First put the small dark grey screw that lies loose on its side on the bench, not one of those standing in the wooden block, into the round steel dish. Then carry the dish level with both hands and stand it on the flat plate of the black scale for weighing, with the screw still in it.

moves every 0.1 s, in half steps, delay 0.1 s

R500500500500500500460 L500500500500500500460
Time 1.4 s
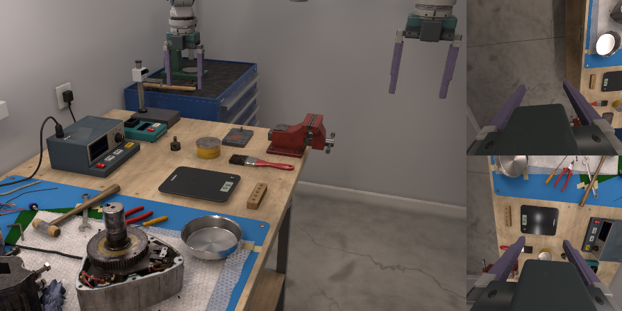C526 R469591544500600500405500531080e459526598 L591567455500600500405500531080e623507501

R493496491497500501460 L489498500499500502460
R479488477495500502460 L471494502499500504460
R461478457490502503500 L445490504497498507500
R444470439485502505500 L421486505496498511460
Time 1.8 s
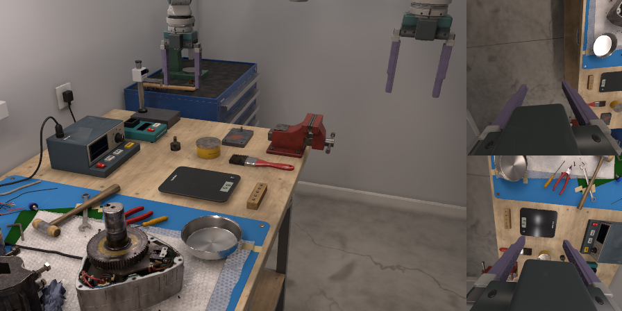C526 R467590541499600498405500531078e458526598 L587567455498600499405499531070e622507501

R432460421480502507460 L400484508496498516461
R423456411479502509460 L387480509494498519500
R418452407477502508468 L378478510494498519500
R415450404477502508500 L372476509493498519500
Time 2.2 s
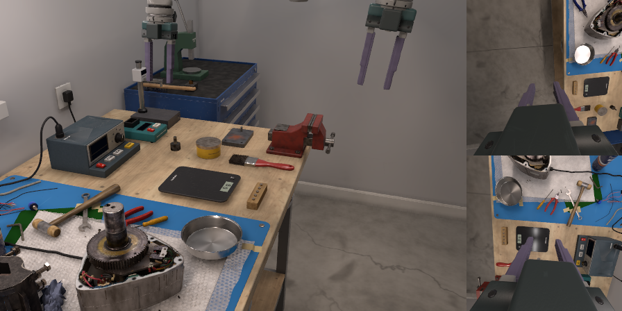C526 R452582525494599485405500532042e455524591 L567563457487599496405489530034e615509498

R414450403476502507500 L372478509493498519500
R415450404476502507500 L373476510494498521500
R415450404477504510500 L373476510494498521500
R417452405477504510500 L378476510494498519500e435492496
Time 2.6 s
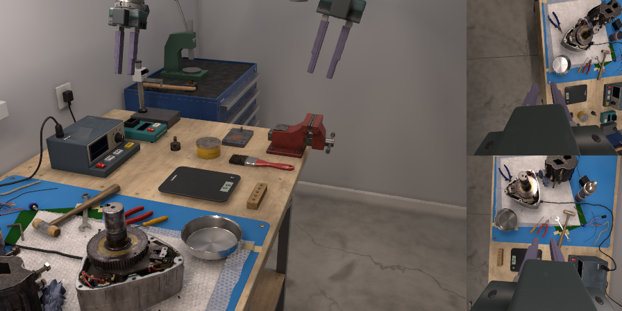C526 R435572506490595469406500534023e454522580 L541558459474596491407478529026e602510496

R421454411479502509500 L387480509493498517500
R431460423480502507500 L403482507493498517500
R444468439484502507500 L422486506495500513500
R459478456489502506500 L445488504496500509500
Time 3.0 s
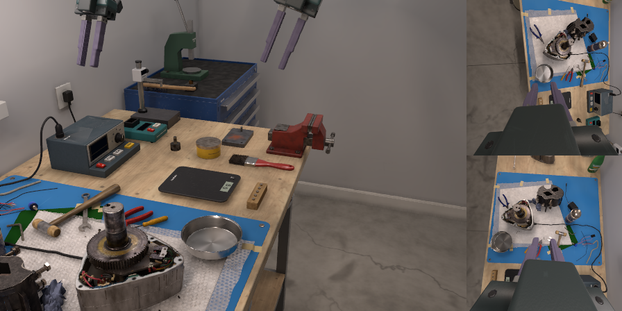C526 R420563489484589457407501536023e454518565 L518554461464592487410469529026e589509496

R478488474494500504500 L469492503498500506500
L487498501
R499500497
hold
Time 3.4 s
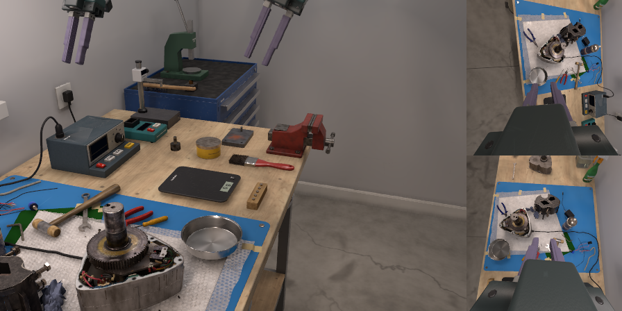C526 R416560484482587454407500536023e454515560 L513553462461591485411466529026e584508497

hold
R500502500 L500502500
R500508500 L500506500
R500514500e499516502 L500514500e500512500
R500520500e499524502 L500522500e501522498
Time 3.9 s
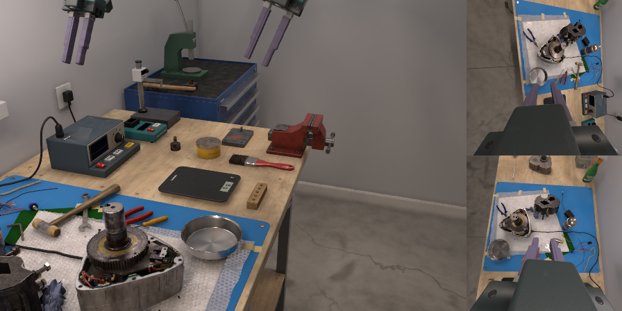C526 R416561484482587454407500536023e455516560 L513554462461591485411466529026e584509497

R499528502e499532502 L502528501e500530500
R500532500e499534502 L500530500e500534500
R500542500e500542500 L500540500e500540500
R500546500e500548500 L500548500e500546500
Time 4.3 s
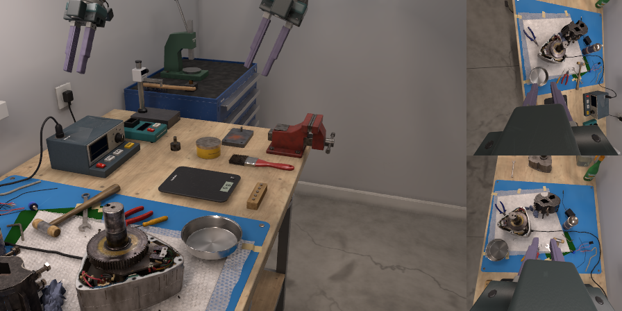C526 R416568484482587454407500536023e454524560 L513560462461591486411466529026e584517497

R500550500e502548501 L500550500e499548502
R500556500e502550501 L500556500e499552502
R500556500e502550501 L500554500e499550502
R500550500e502548501 L500550500e500548500
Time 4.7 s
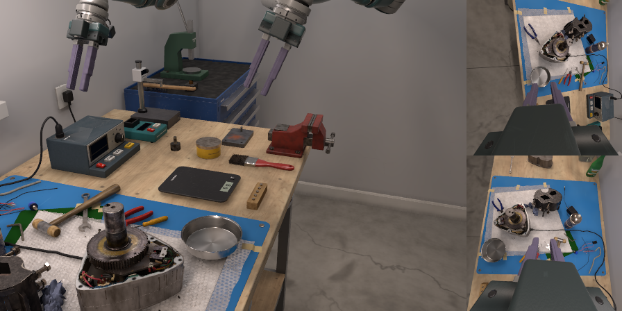C526 R416577484482587454407500536023e455531560 L513570462461591485411466529026e584524497

R500544500e499546502 L500544500e500544500
R500546500e499546502 L500548500e500546500
R500546500e499548502 L500546500e500546500
R500548500e500548500 L500548500e500548500
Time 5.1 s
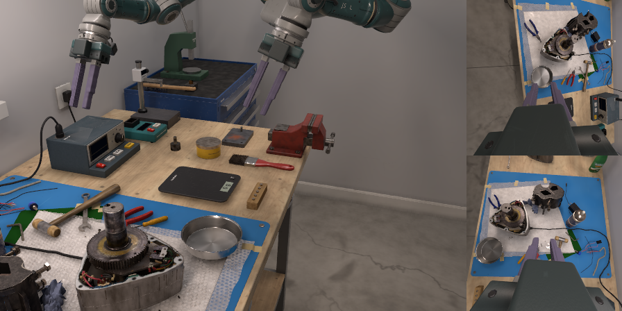C526 R416588484482587454407500536023e455543560 L513581462461591486411466529026e584536497

R500546500e500548500 L500546500e500548500
R500548500e500548500 L500548500e500548500
R500548500e502548501 L500548500e500548500
R500546500e500546500 L500544500e500546500
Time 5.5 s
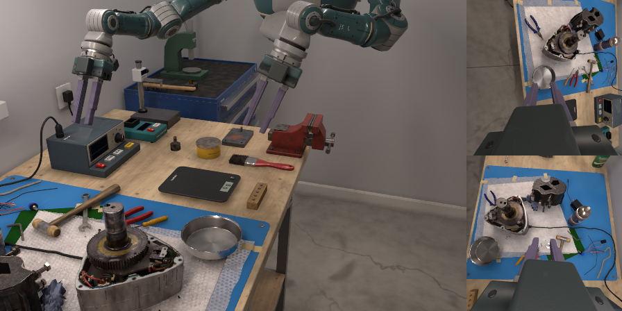C526 R416597484482587454407500536023e455551560 L513590462461591486411466529026e584544497

R500546500e499546502 L500546500e500546500
R500548500e499548502 L500548500e500548500
R500546500e500548500 L500546500e500546500
R500548500e502548501 L500548500e500548500
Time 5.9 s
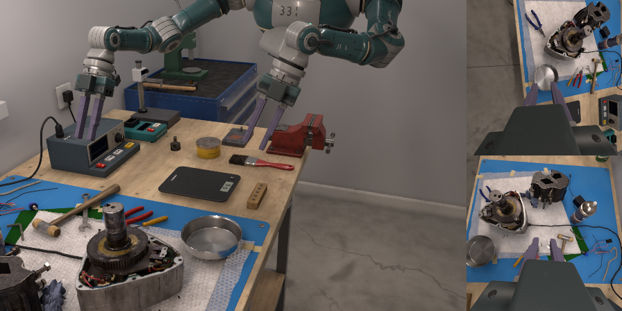C526 R416606484482587454407500536023e455560560 L513599462461591486411466529026e584553497

R500544500e500546500 L500544500e500546500
R500546500e500546500 L500546500e500546500
R500548500e500548500 L500548500e500548500
R500546500e499548502 L500546500e500546500
